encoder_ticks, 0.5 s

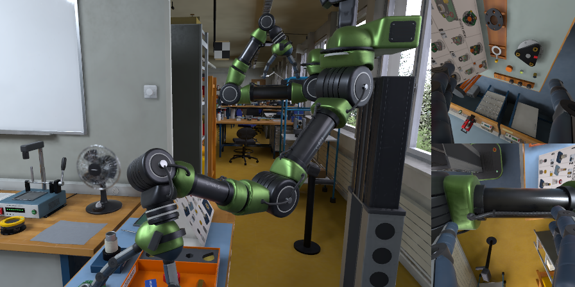R joints 6 80 133 4 108 -4, 236 -244 1626, 0 0 -100, 100 0 0, 126, tips 0 -75 146, 12 74 147, -12 74 147. L joints 41 37 78 -30 -115 -47, 532 686 1182, 33 34 -88, -94 6 -33, 126, tips 0 75 145, 12 -74 147, -12 -74 147. Torso joints 828. Base. Camera 315 1124 1558, 15 -97 -18, -99 -16 1
2120,2956,3559,2098,3273,2007,126,0,-75,146,12,74,147,-12,74,147,2514,2471,2931,1702,735,1513,126,0,75,145,12,-74,147,-12,-74,147,828,0,0,2048

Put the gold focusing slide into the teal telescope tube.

2121,2957,3559,2098,3272,2007,126,0,-74,146,12,74,147,-12,74,147,2514,2471,2933,1702,734,1512,126,0,75,145,12,-74,147,-12,-74,147,828,37,21,1860
